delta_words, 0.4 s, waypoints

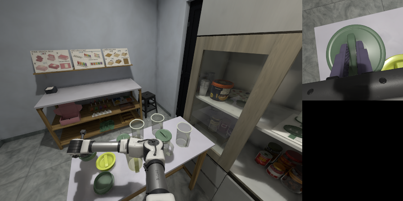R -415 616 472, -29 79 55, 88 0 47, 14. Base. Head 14 29. Camera 1472, 0 48 88, 100 0 0

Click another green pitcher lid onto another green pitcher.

R right 107 up 84 away 68 cw 3 close 14 B500500500
